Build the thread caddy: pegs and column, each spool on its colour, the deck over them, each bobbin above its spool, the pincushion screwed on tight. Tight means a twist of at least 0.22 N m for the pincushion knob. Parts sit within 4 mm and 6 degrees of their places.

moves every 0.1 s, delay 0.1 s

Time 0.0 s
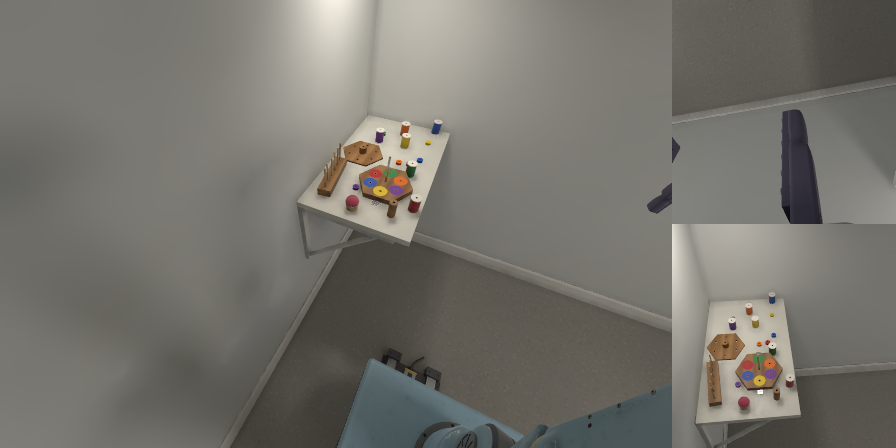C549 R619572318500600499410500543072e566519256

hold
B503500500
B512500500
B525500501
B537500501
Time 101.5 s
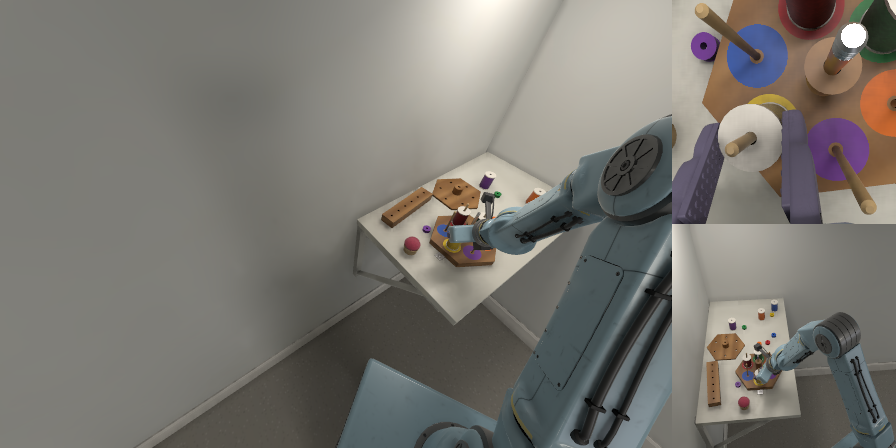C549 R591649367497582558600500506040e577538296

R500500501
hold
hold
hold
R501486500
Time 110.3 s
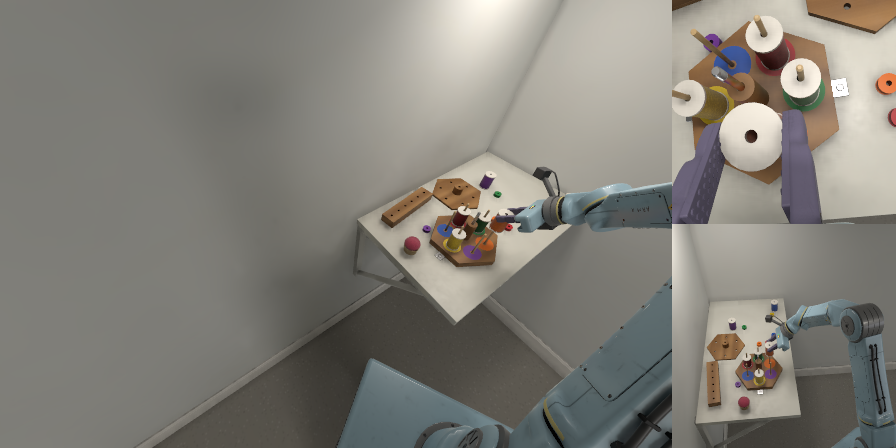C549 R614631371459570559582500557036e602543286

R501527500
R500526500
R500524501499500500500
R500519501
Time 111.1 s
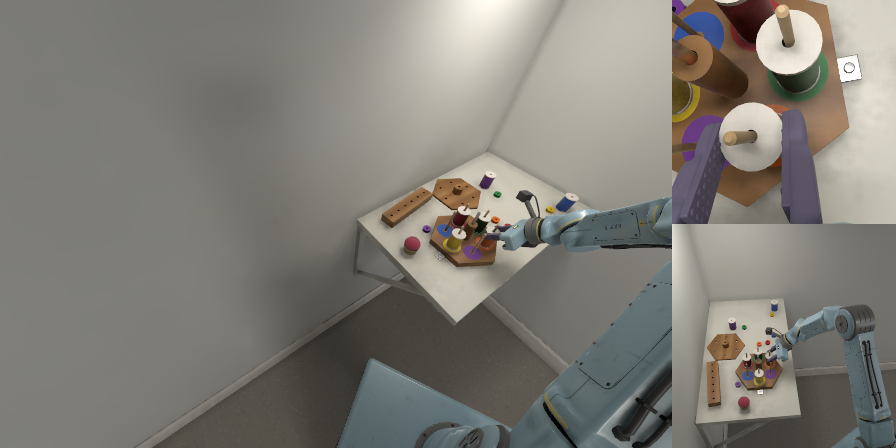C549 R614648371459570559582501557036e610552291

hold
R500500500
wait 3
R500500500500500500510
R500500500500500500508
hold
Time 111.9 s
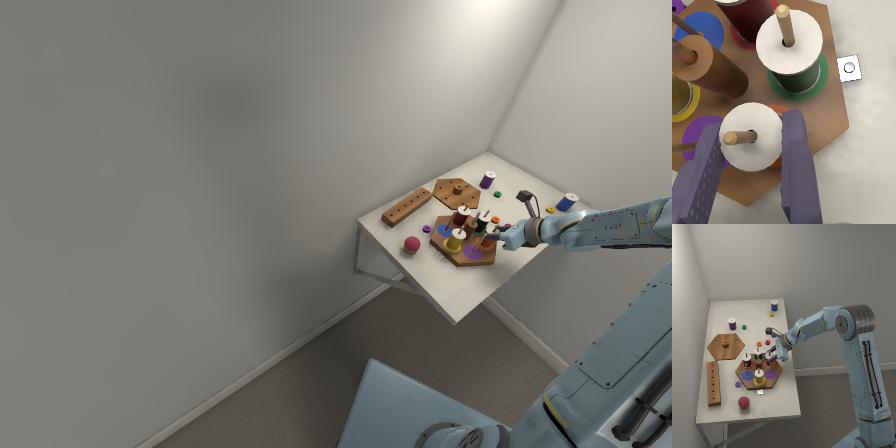C549 R614648371459570559582501557038e610552291

hold
hold
hold
R501488501
R502476502
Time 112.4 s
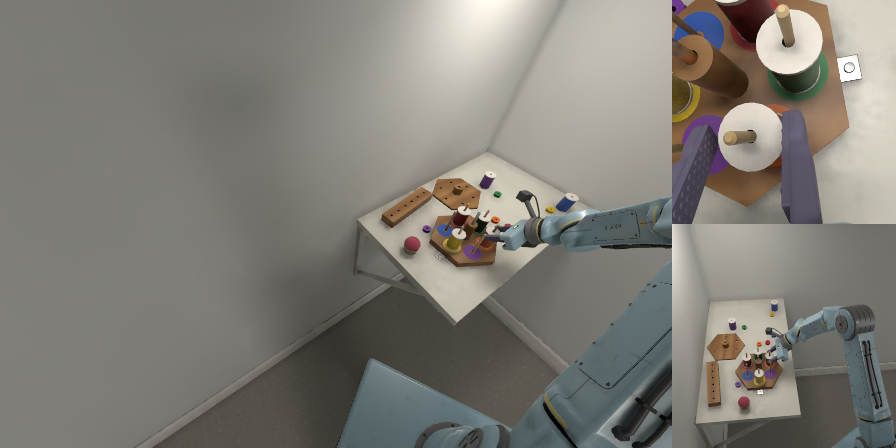C549 R614648371459570558582501557044e610552291

R502466504500502500500
R504465509500504500507
R510472522501507500500
R516484536501511501500
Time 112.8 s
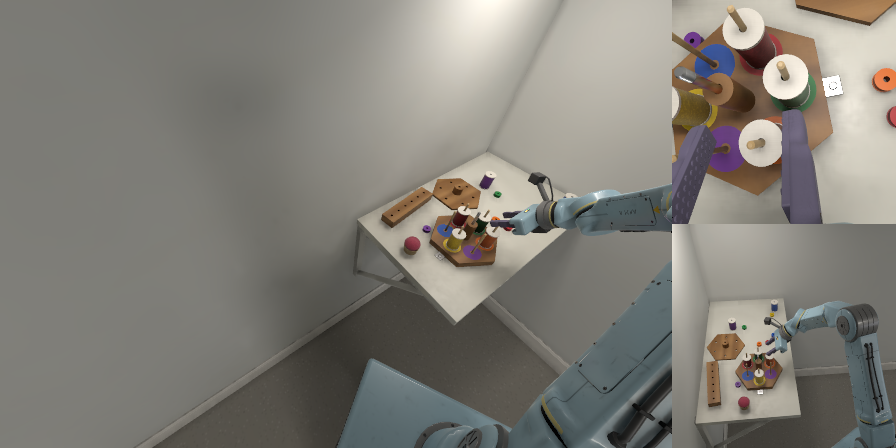C549 R616634374462570560585500553050e604546289

R522495547501516501500
R523499552502518501500
R525502553502518500500
R526506554502519500500
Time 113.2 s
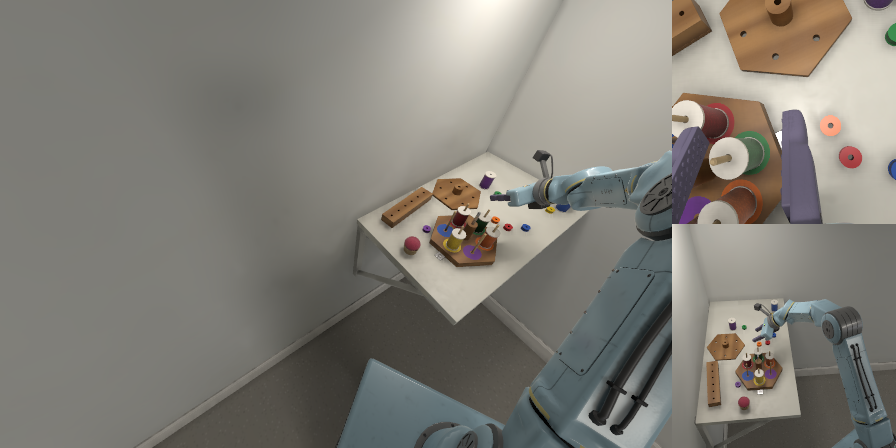C549 R627632397479569570596501529051e600554302

R525509554502519500500
R525512553502518500500
R524515550502517500500
R522516545502516500500
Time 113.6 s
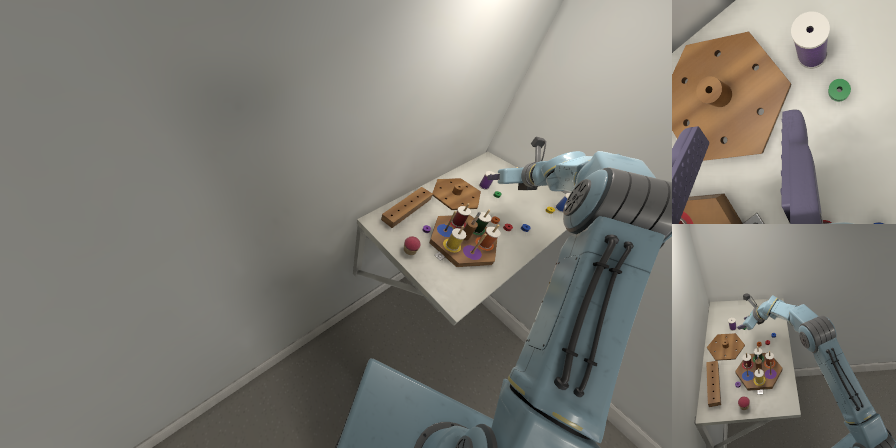C549 R636636417495567574600501506051e598567315

R518514538502513499500
R514512529501510499500
R512510523501509500500
R511512522501508500500
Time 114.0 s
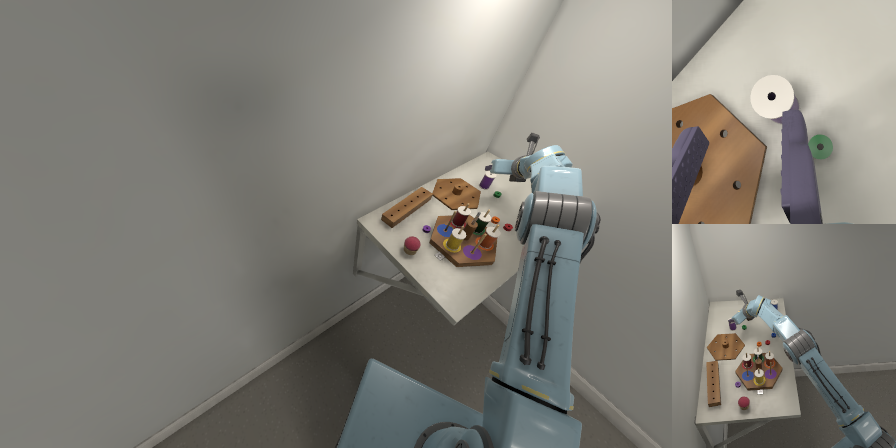C549 R644641432509566574599500487051e595587327

R508516516501505499500
R505520510
R503512505501501500500
hold
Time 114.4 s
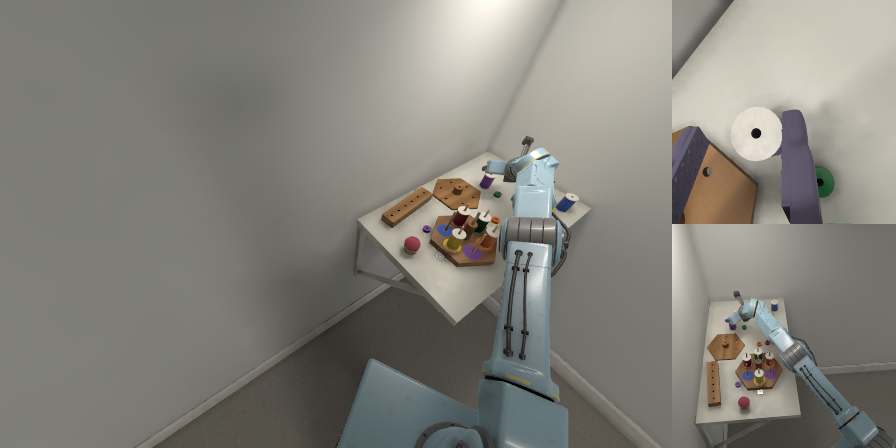C549 R647648438514566574598500481051e597607331

hold
R500501500
R500501500
hold
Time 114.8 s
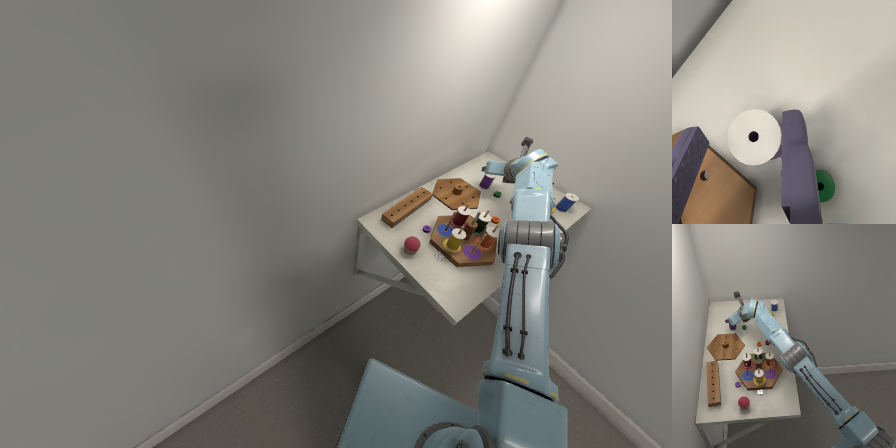C549 R647649438514565574598500481051e598609330

hold
R499508501
R497514501
R497516501
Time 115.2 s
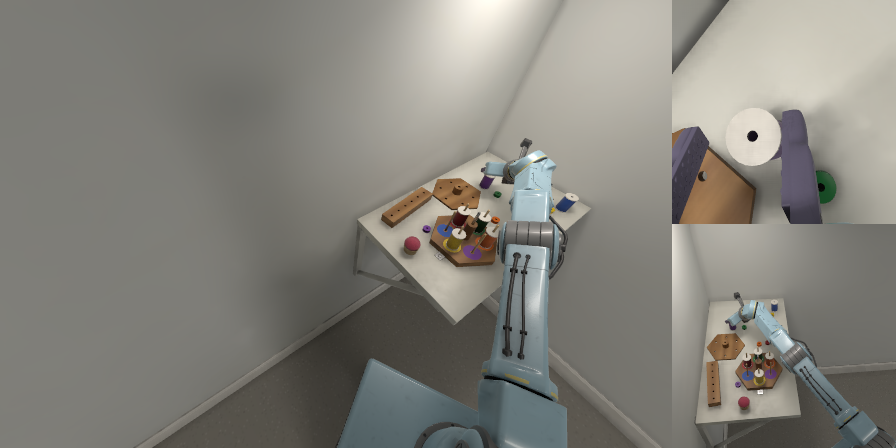C549 R646652439514565574598500481051e597610331

R497511501
R499507500
hold
hold
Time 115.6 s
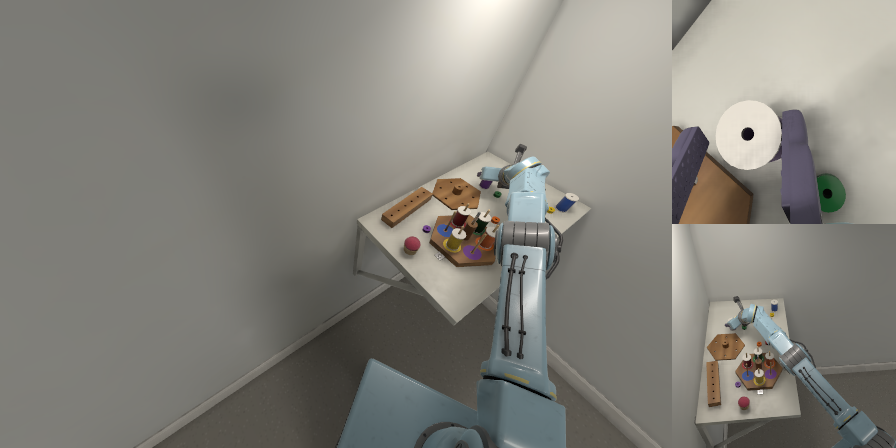C549 R646655439514565574598500481051e597611331

R500500500499500500460
R500500500499500500460
R500500500500500500460
R500500500501500500461
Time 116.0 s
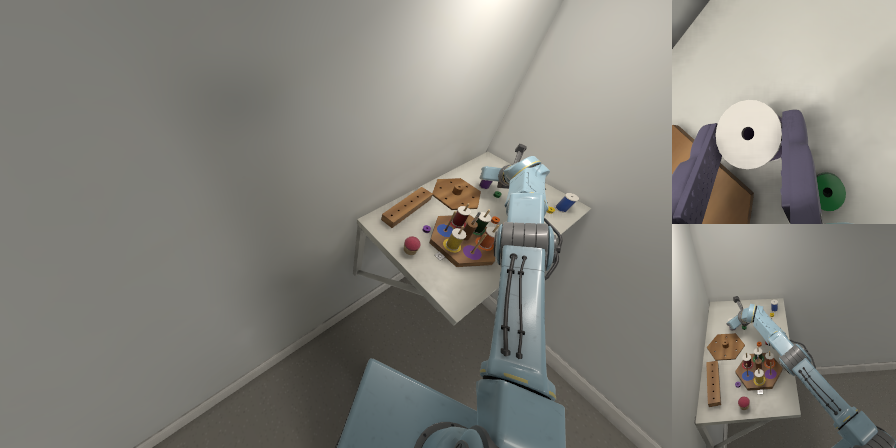C549 R646655439514566574598500481037e597611331

hold
hold
hold
hold
R499488499
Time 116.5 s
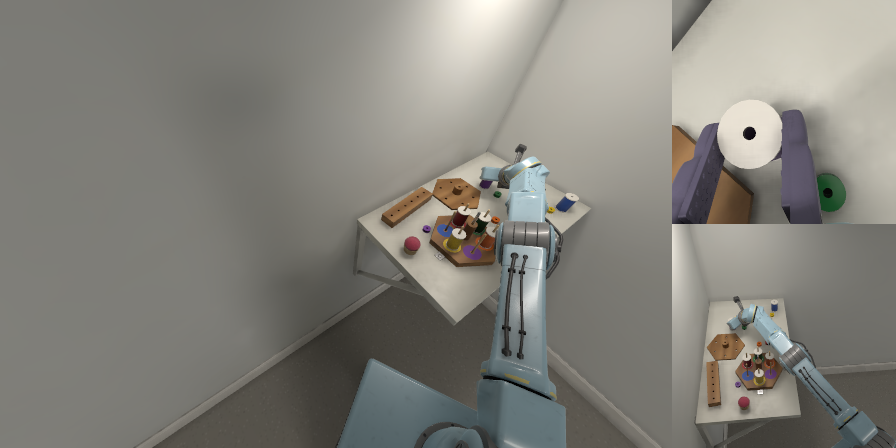C549 R646655439514565574598500481037e597611331

R498477496500499500500
R495475490500497500500
R493483484499495500500
R490485482500494500500
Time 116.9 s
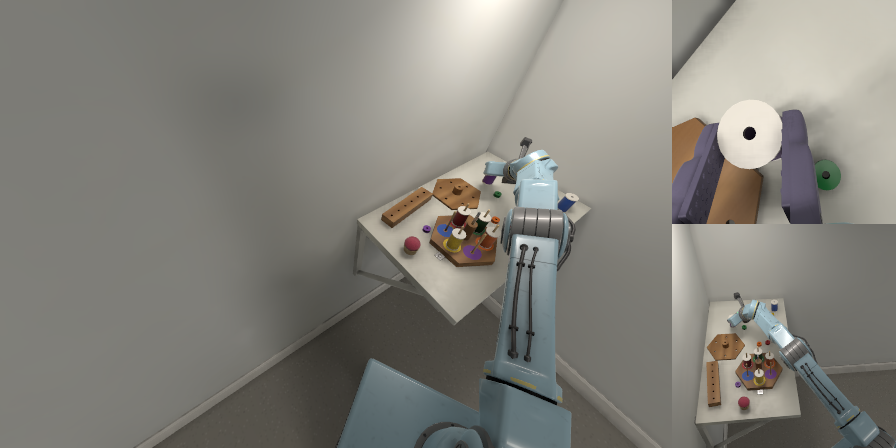C549 R644646435511565575599500485037e594595329

R488483480500493500500
R485478472500491500500
R480472465500489500500
R477468458500487500500
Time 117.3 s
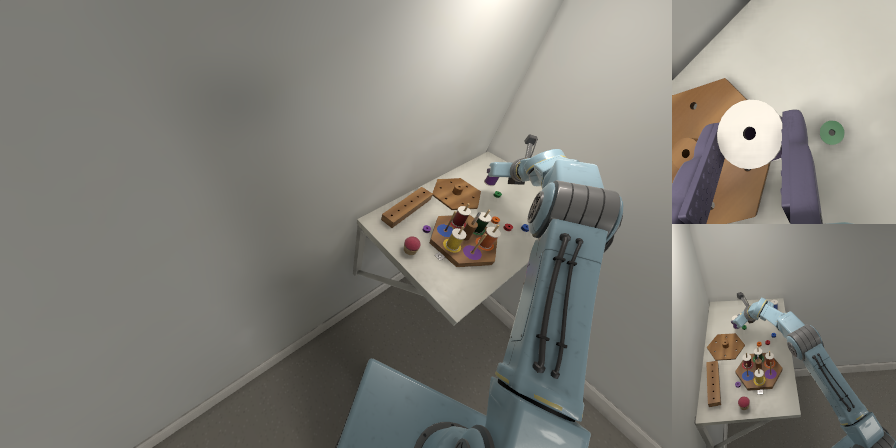C549 R638638425503565576600500496037e595579323

R474467454499485500500
R473470451499483501500
R472475449500482501500
R471481446500482501500
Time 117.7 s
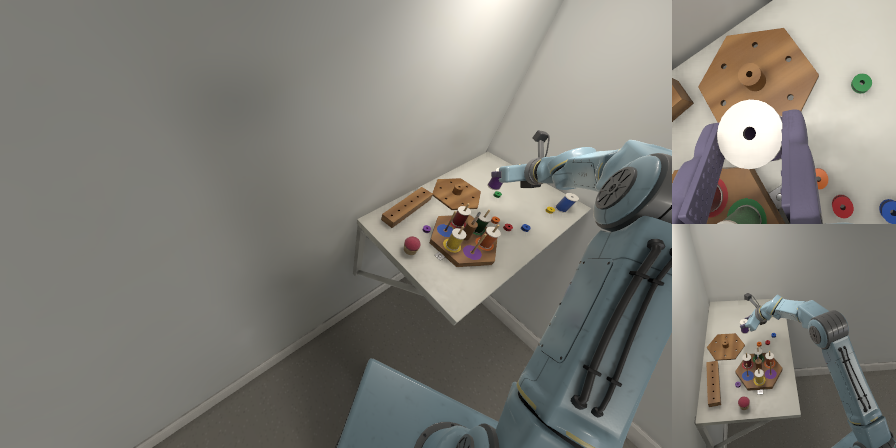C549 R626625405485565575598500520037e596556307

R470487445500482500500
R469494444499482500500
R470499443499481501500
R472501446499482501500
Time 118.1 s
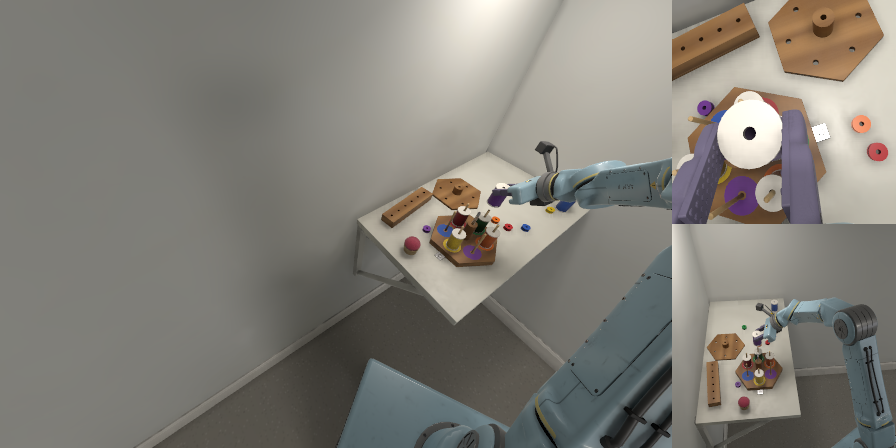C549 R610620378463565567588500548037e596539286

R476503453500485501500
R483509467500489501500
R492516483499494501500e509503495
R498516494
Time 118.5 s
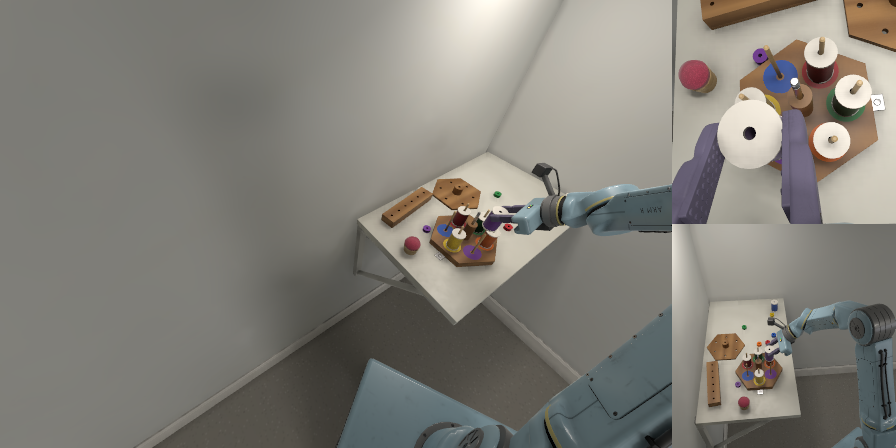C549 R602623363452564560578501562037e597536279

R501508498500499500500
R501502500
hold
hold
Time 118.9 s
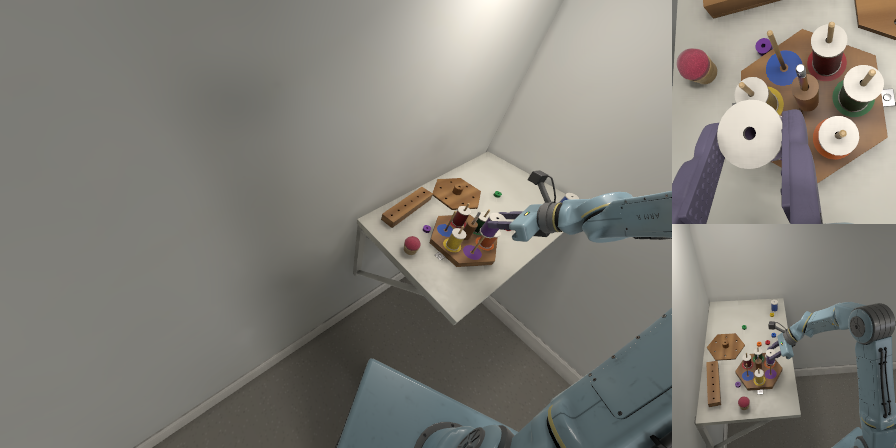C549 R602625363451564559578501563037e598537279

hold
R500502500499501500500
R500505500
R500509500
R500512500
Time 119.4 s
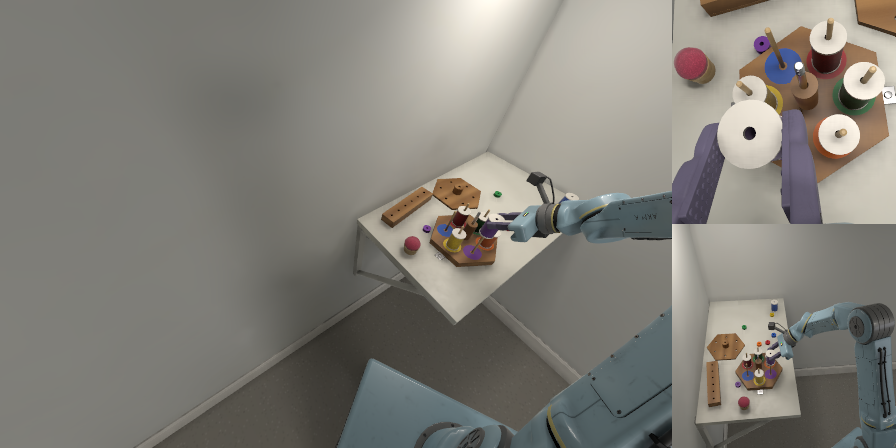C549 R602627363452565559578501562037e599537280

R500518500
R499524500
R500527500
R500526500
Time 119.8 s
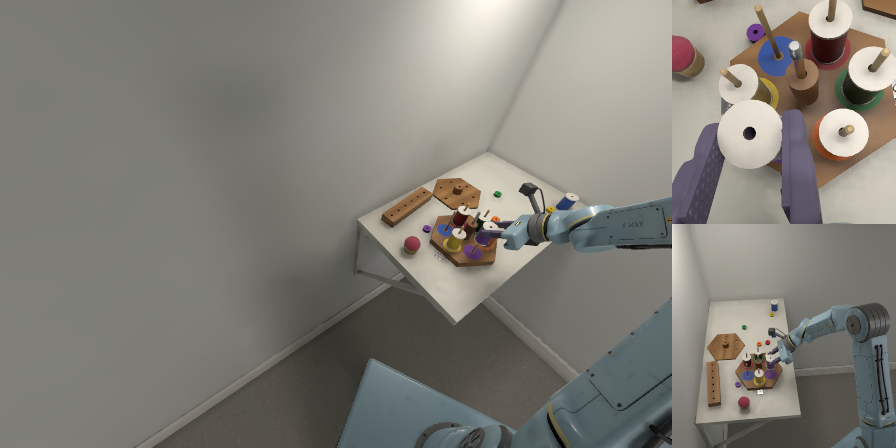C549 R602637363452565559578501562037e604542283

R500526500
R499525500500501499500
R499520500
R500513500
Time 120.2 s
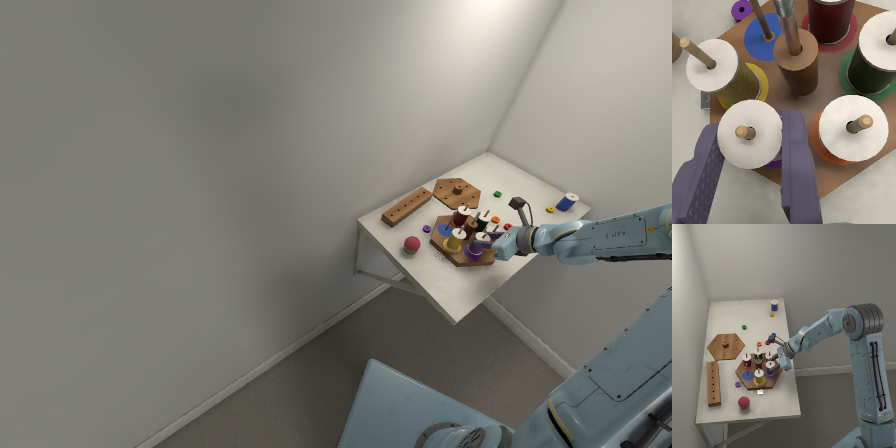C549 R602647363453565560579500562037e609548287

R500506500499500500500
hold
hold
R500500500500500500510
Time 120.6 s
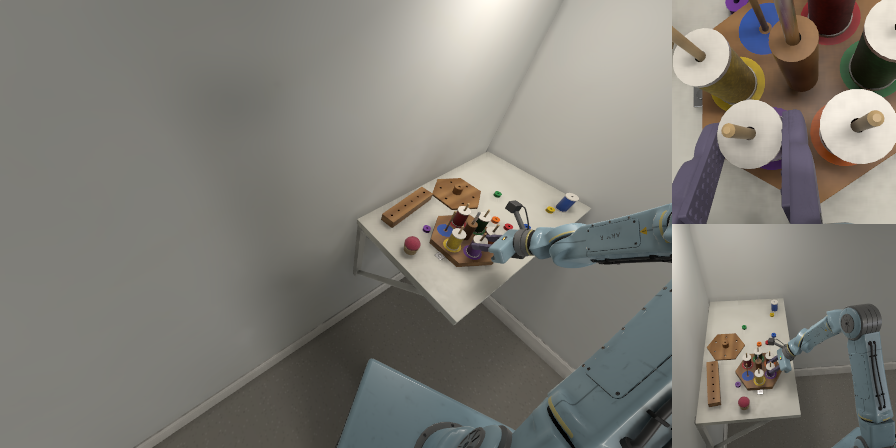C549 R602648363453565559579501562037e609549287

R500500500500500500507
hold
hold
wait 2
R501487500
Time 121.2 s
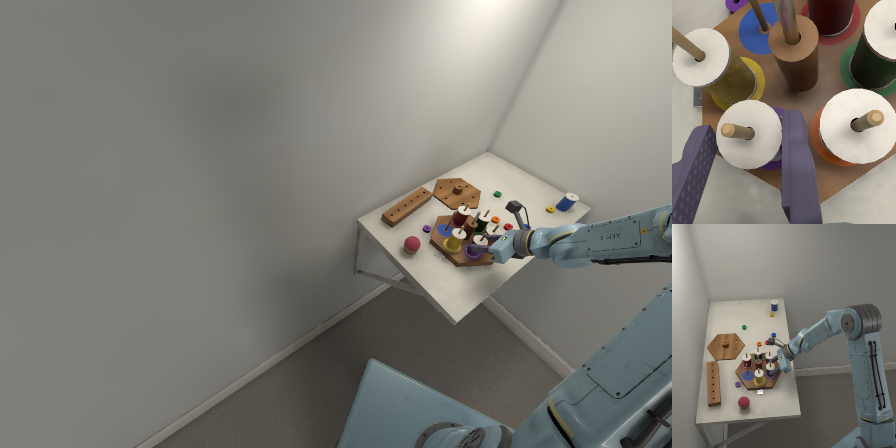C549 R602648363453565559579501562044e609549287

R502473501
R505462503500502500500
R511461508501506500507
R526467517502515501500
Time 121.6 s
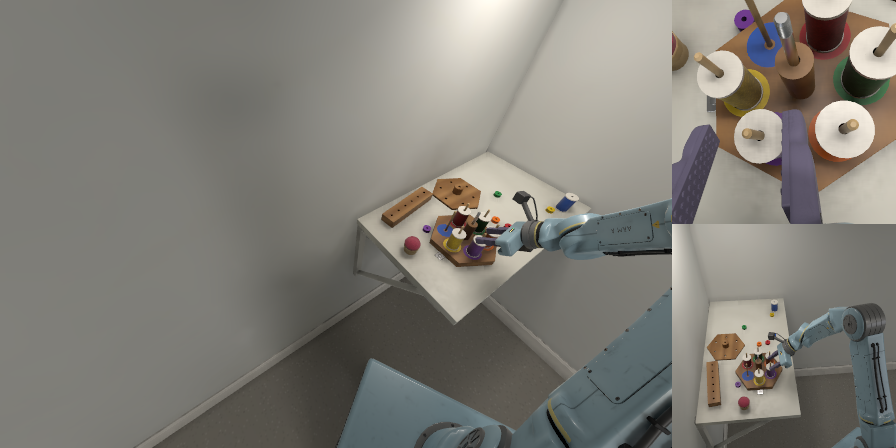C549 R604636364455565561580501560044e602541283

R540477526502523502500
R550483532502528501500
R554485533503531500500
R557488532504532500500e503508511
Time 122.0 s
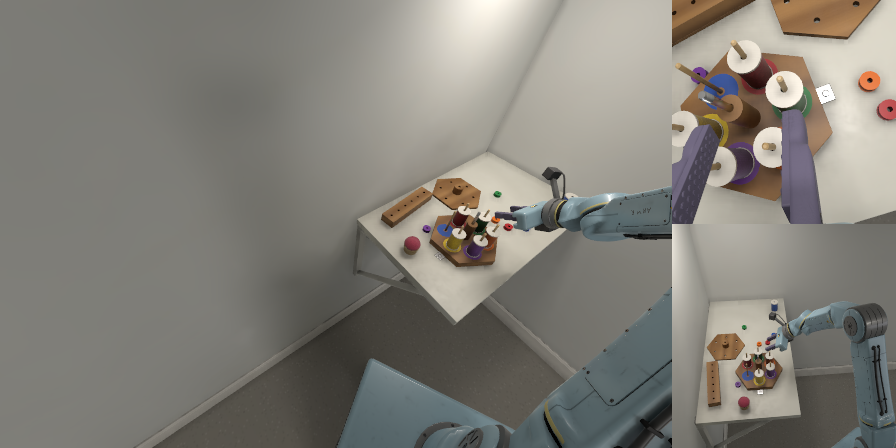C549 R619627374473563573594501534044e600540284

R558492531504532500500e505512515
R560496529503532500500e505515520
R560500527503533500500e504520525
R559505523503532499500
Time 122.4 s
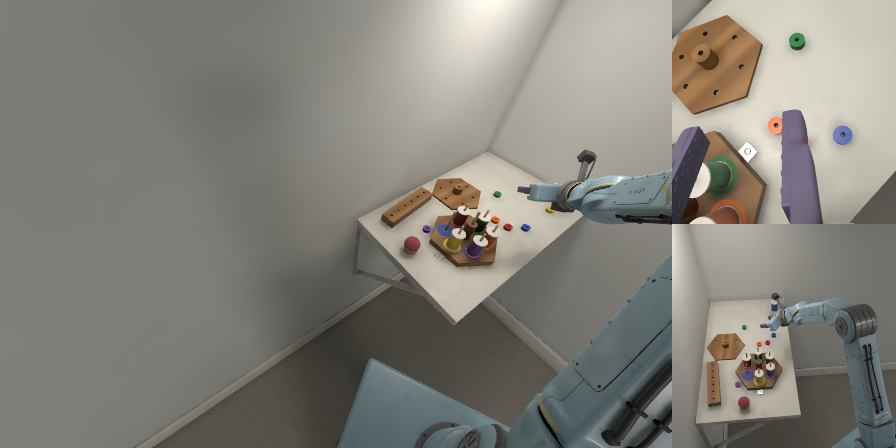C549 R644624387511560580599500487051e601545291

R558510520503530499500
R558514519502530498500
R558517517502530498500
R550517515502527498500
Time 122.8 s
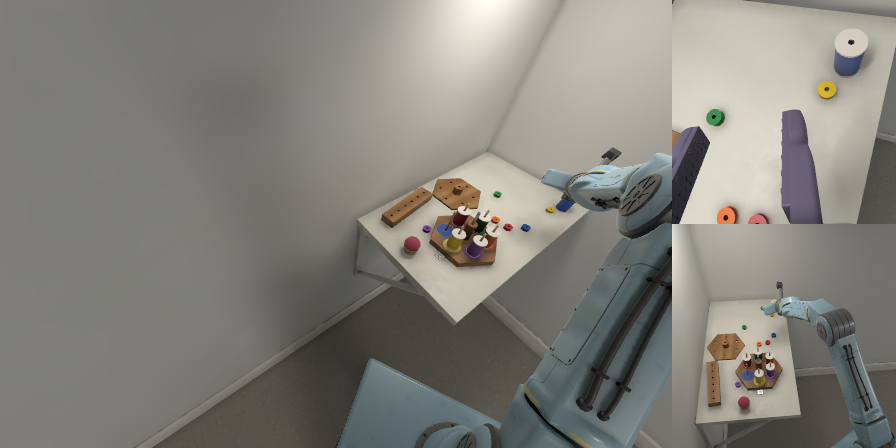C549 R672628397550556566580500439051e601563310

R544516511502523498500
R539515510501520498500
R532516508500516498500
R525518505500513499500
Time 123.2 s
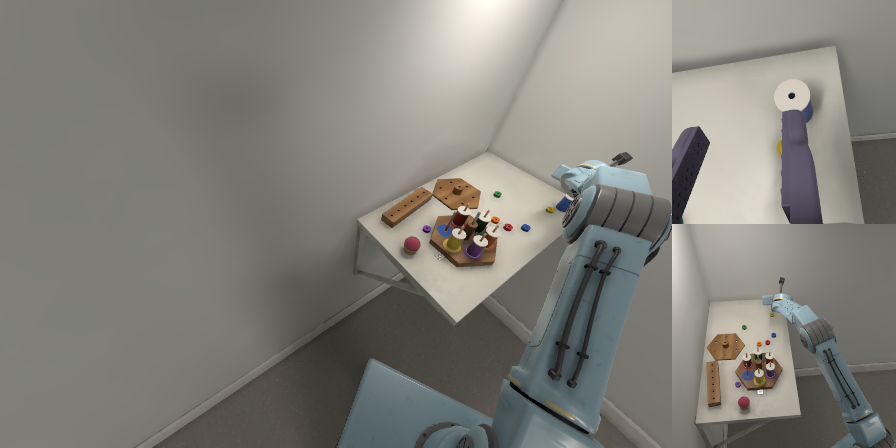C549 R689633401569553549558501418051e605578317

R519518505500511499500
R518519504500509499500
R513524502500506499500
R506524500500503499500
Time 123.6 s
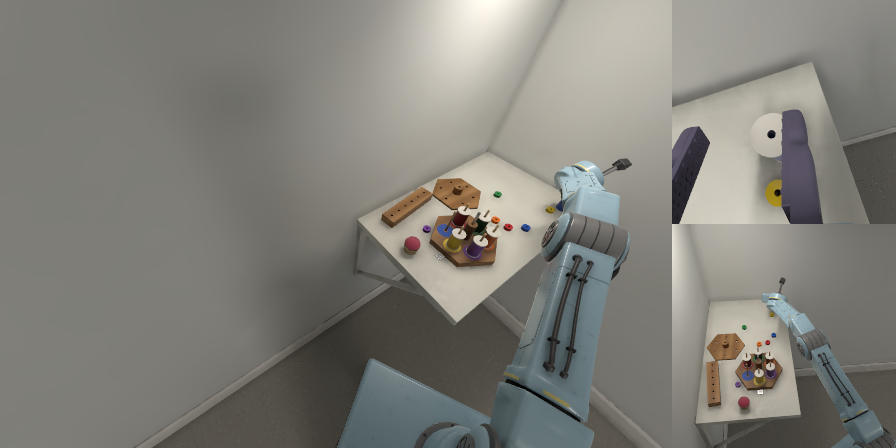C549 R699641404577552537543500410051e611599321

R501516501
R500507501
hold
hold
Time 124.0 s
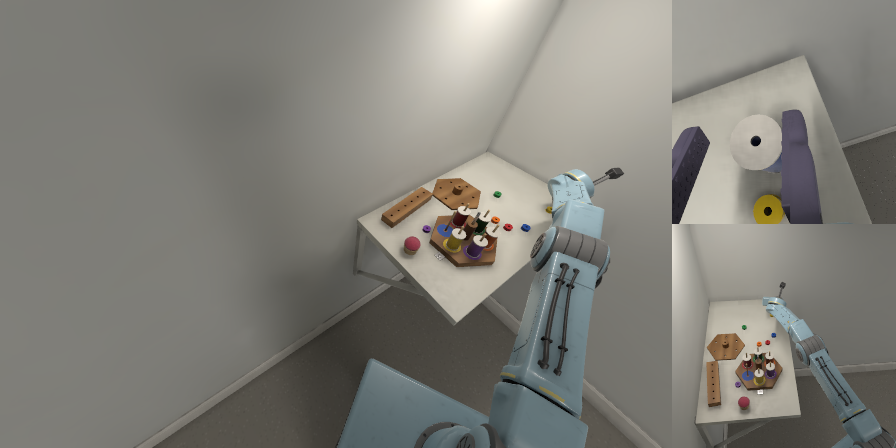C549 R700648404578552535540500409051e611607322

R499508501
R499515502
R499517502
R499512502
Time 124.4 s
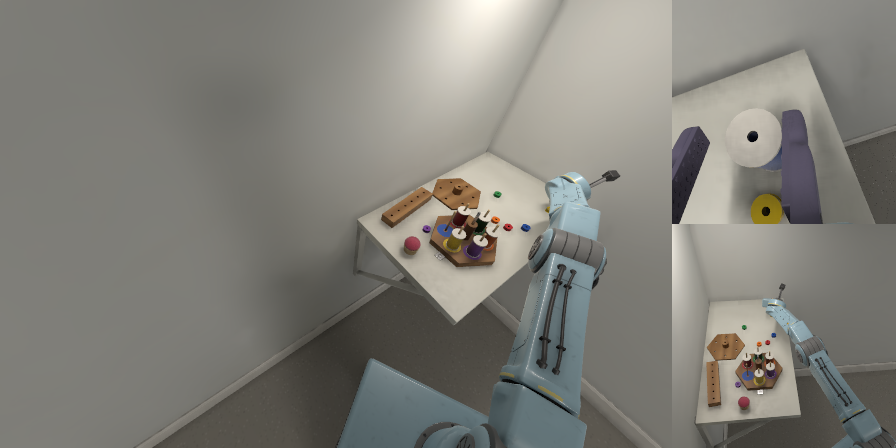C549 R700652404578552534541500409051e611611322

R499506501
hold
hold
R500500500501500500460
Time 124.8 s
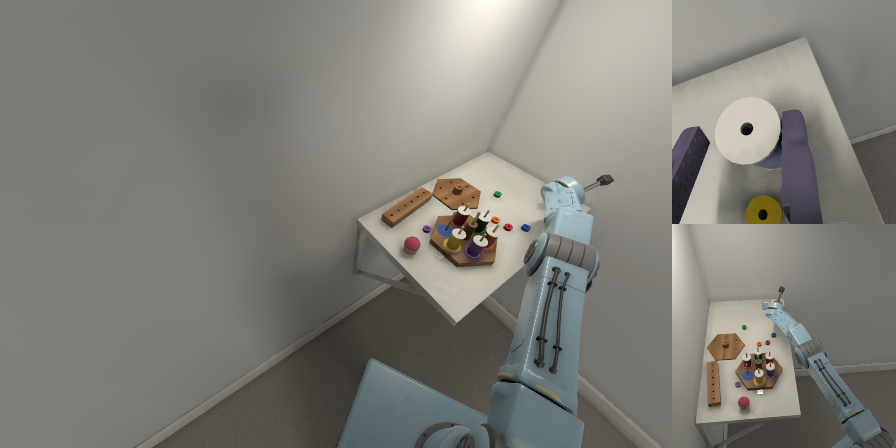C549 R700655405578552535541500409051e611613323

R500500500500500500460
R500500500500500500460
R500500500500500500460
R500501500500500500490
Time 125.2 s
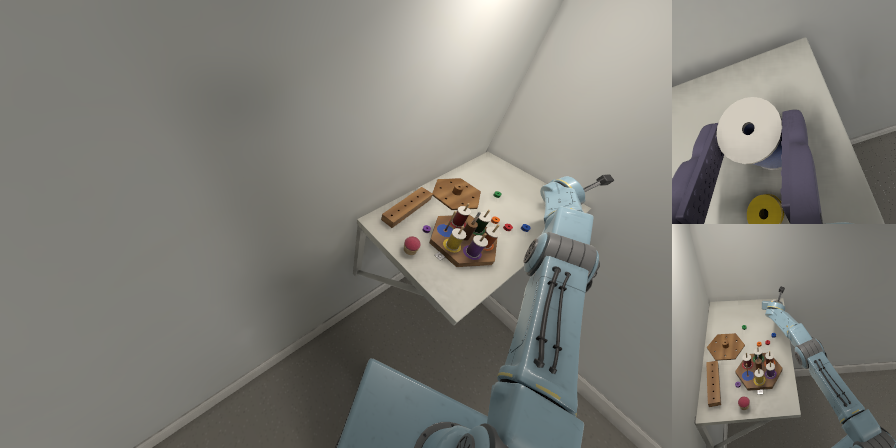C549 R700654405578551535541500409037e611613323

R500501500500500500490
R500501500500500500490
hold
hold
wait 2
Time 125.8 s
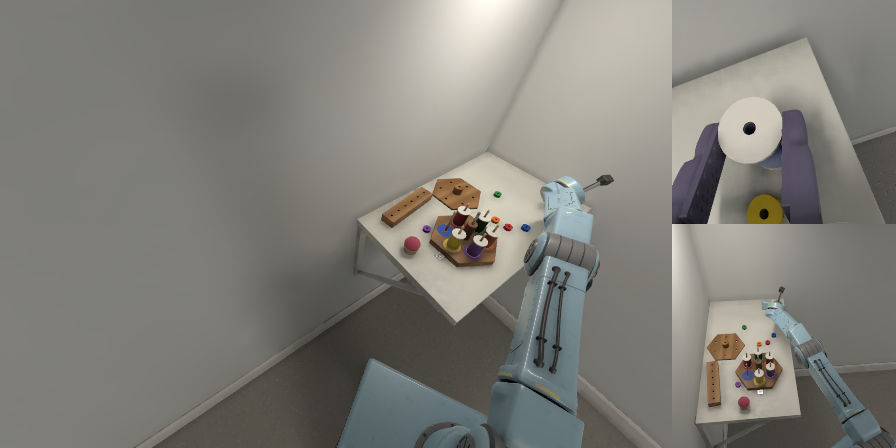C549 R700654405578551535541500409036e611613323

R499490499
R495480499500501500500
R486478498
R478486495500502500500
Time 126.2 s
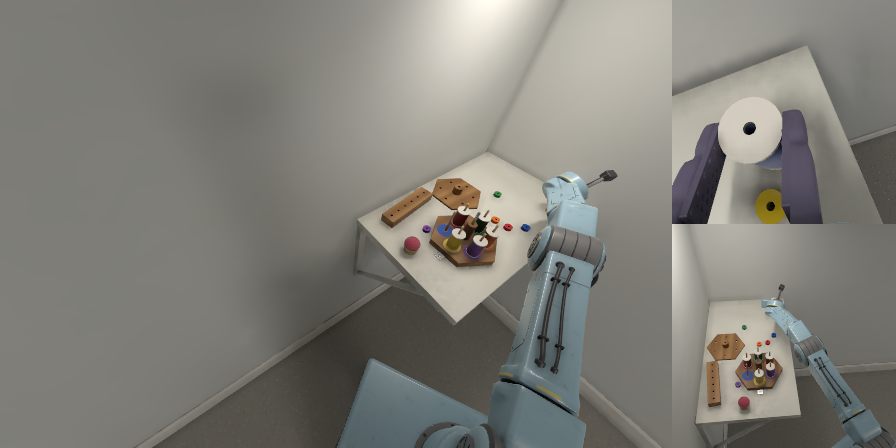C549 R698649405579551534540500408036e610608323

R474488493500503500500
R466486491500503501500
R458485489499504501500e453459509
R450482486499505500500
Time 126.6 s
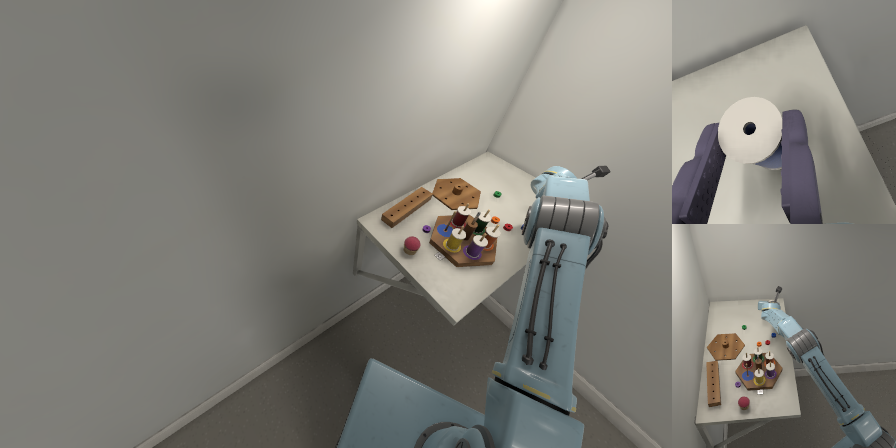C549 R682642400580552531536500407036e592585327

R445480485500506500500
R443479484500506500500
R441481485500506500500
R439483485500506501500
